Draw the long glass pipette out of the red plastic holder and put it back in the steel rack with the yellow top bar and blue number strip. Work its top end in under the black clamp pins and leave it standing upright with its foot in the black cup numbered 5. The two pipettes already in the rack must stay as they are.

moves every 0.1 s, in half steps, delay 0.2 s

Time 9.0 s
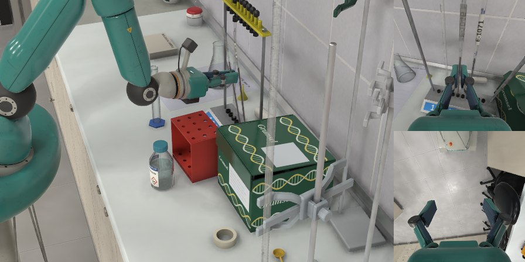C533 R364664463500600500599500513096e310606511 L518689594586514549550497414004e445612567

hold
L502500502498500508500
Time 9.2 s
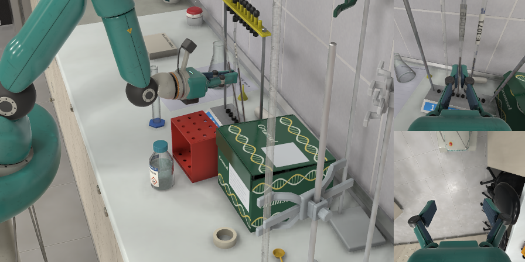C533 R364664463500600500599500513096e310606511 L518689593586514549550497414004e445612567

L510500505495500512500
L514502507495500514500
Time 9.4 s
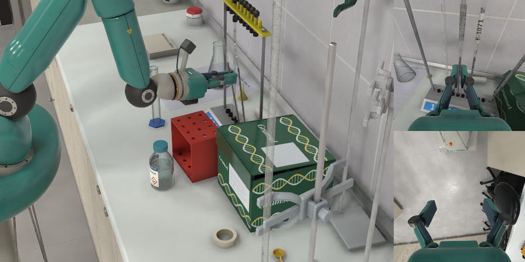C533 R364664463500600500599500513096e310606511 L518689593586515549550497414004e445612567

L516504507495500516500
L515506509493500516500
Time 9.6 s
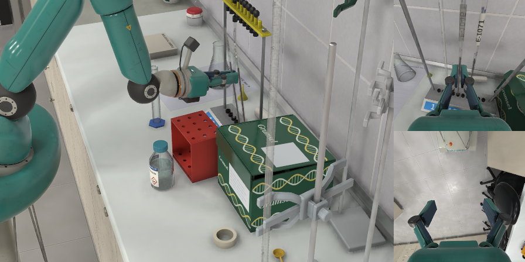C533 R363664463500600500599500513096e310606511 L520689594585520549550498414004e443611567

L515510509493500514500
L516512507495500512500
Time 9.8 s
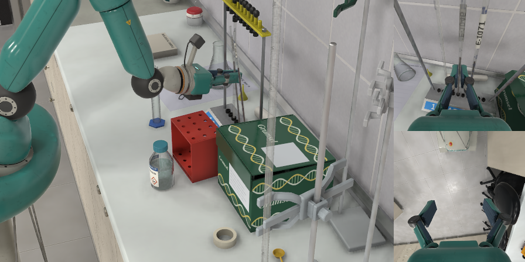C533 R363664463500600500599500513096e310606511 L521689595584525549551498414004e441609567

L516514505497500512500
L514516505497500510500
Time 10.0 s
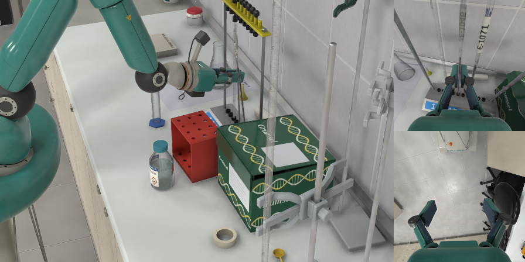C533 R363664463500600500599500513096e310606511 L523689595583529548551499414004e440609567

L510514505498500508500
L504506502498500502500
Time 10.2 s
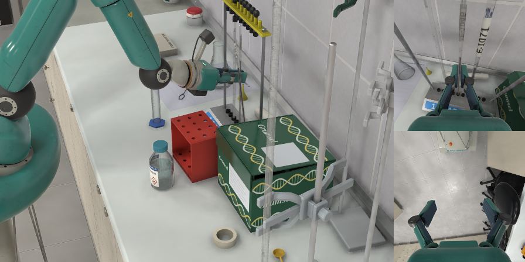C533 R363664463500600500599500513096e310606511 L524690596582532548551500414004e440609567

L498502502500500498500
L498500502
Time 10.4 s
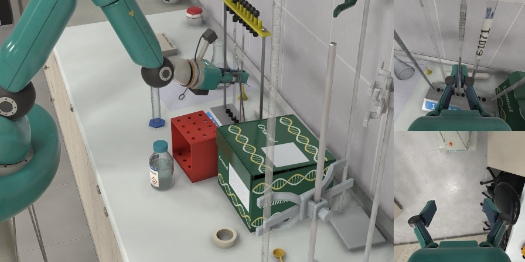C533 R363664463500600500599500513096e310606511 L524690596581533548551500414004e440609567

hold
L500500502
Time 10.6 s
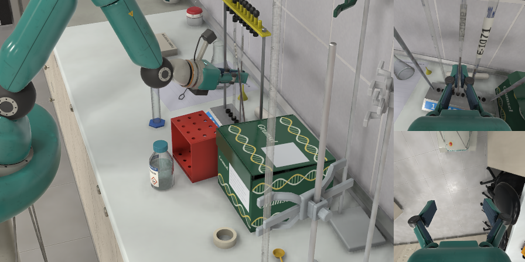C533 R363664463500600500599500513096e310606511 L524690596582532548551499414004e440609567

hold
L500500500500500500510
L500500500500500500504
hold
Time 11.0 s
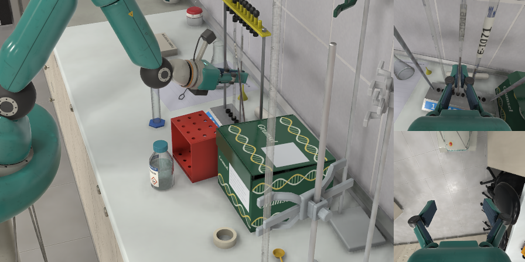C533 R364664463500600500599500513096e310606511 L524690596582532548551499414004e440609567

hold
hold
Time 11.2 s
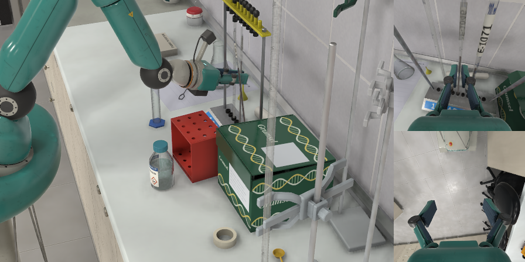C533 R364664463500600500599500513096e310606511 L524690596582533548551499414016e440609567

hold
hold
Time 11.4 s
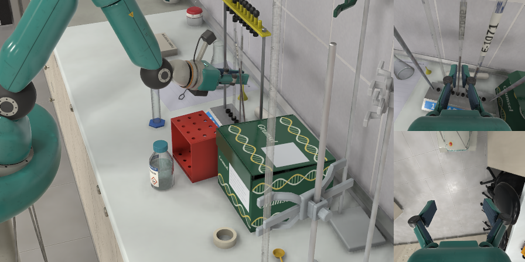C533 R364664463500600500599500513096e310606511 L524690596582532548551499414010e440609567

L490496495
L479492489
L465484482
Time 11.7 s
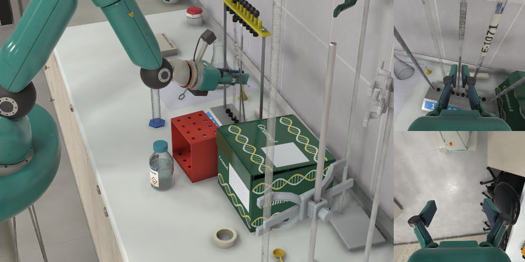C533 R364664463500600500599500513096e310606511 L524690596582532548551499414010e440609567

L457478475
L452472471
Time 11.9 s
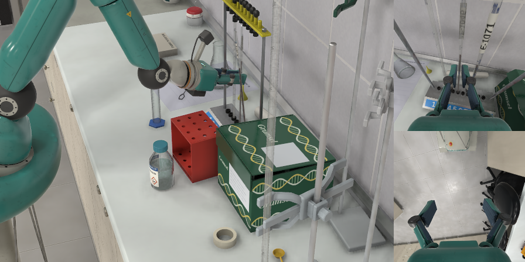C533 R364664463500600500599500513096e310606511 L521689594582532548551499414010e437607567

L450468471500500500540
L457468477500500500540
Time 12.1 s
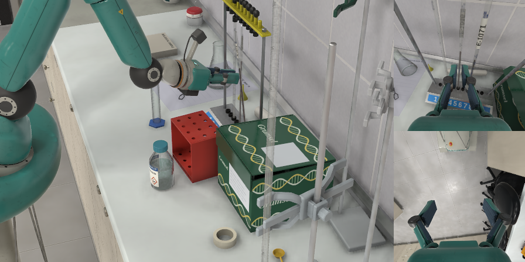C533 R364664463500600500599500513096e310606511 L516687591582532548551499414010e432604566

L467472484500500500540
L479478489500500500540
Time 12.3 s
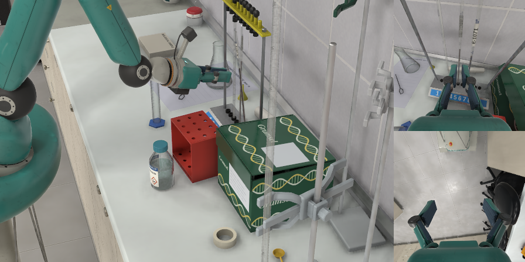C533 R364664463500600500599500513096e310606511 L511683588582532548551499414010e426602566

L485484491500500500540
L490490493500500502540
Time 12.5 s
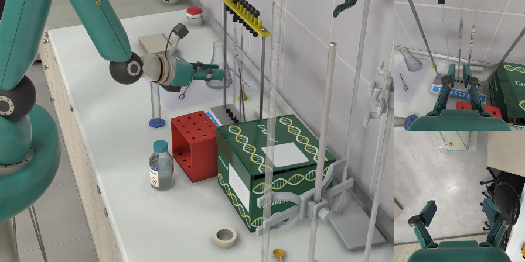C533 R364664463500600500599500513096e310606511 L508681586582532548550499414029e422600567

L494492498500500500540
L498494500500500500532
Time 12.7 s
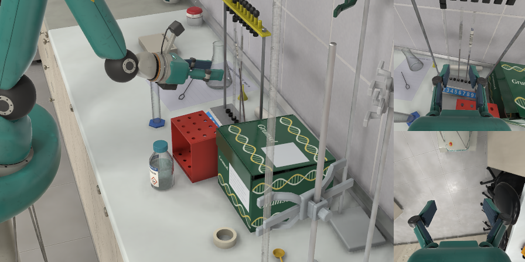C533 R364664463500600500599500513096e310606511 L506679585582532548550499414057e420600567

hold
hold
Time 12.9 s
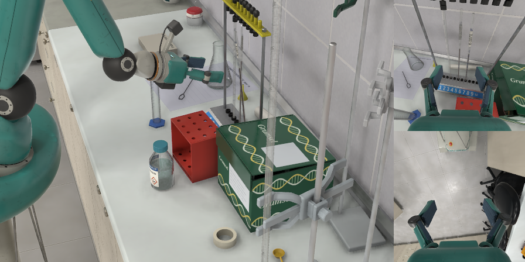C533 R364664463500600500599500513096e310606511 L506679585582532548550499414084e420600567

hold
hold
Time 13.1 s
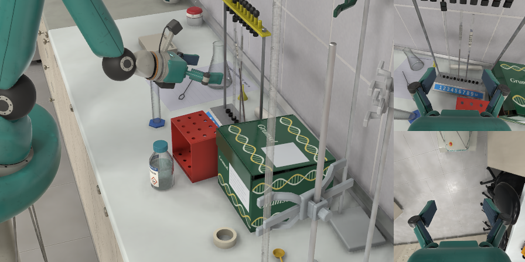C533 R364664463500600500599500513096e310606511 L506679585582533548550500414096e419600567

hold
hold
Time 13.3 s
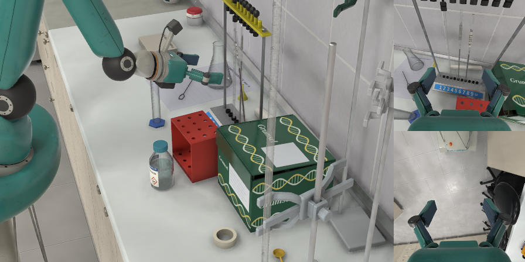C533 R364664463500600500599500513096e310606511 L506679585582533548550500414096e420600567

hold
hold
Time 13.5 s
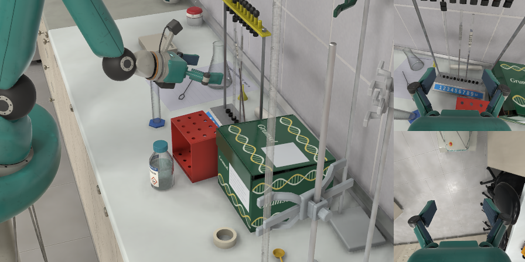C533 R364664463500600500599500513096e310606511 L506679585582533548550500414096e420600567

hold
hold
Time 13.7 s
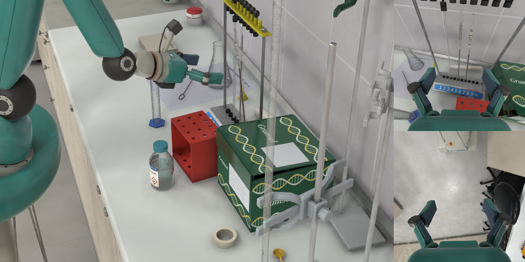C533 R364664463500600500599500513096e310606511 L506679585582533548550500414096e420600567

hold
hold
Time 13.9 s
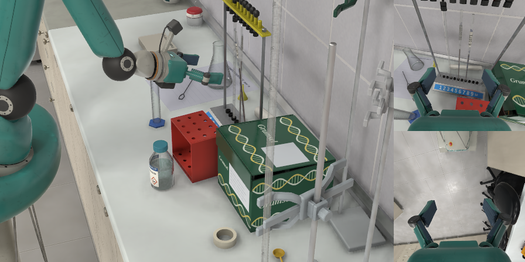C533 R364664463500600500599500513096e310606511 L506679585582533548550500414096e420600567

done
